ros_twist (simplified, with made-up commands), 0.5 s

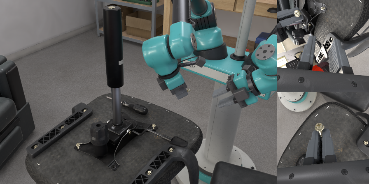R 635 87 950, -43 21 -88, 58 81 -9, 4. L 596 208 964, 31 -73 -61, -16 59 -79, 27. Camera 1319 519 1450, -63 -57 -53, -67 74 0

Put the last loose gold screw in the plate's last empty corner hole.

right_twist: {linear: {x: 0.000, y: 0.000, z: 0.000}, angular: {x: 0.00, y: 0.00, z: 0.00}}
right_gripper: {position: 0.000}
left_twist: {linear: {x: -0.013, y: -0.062, z: 0.026}, angular: {x: -1.05, y: 0.79, z: 0.87}}
left_gripper: {position: 0.027}
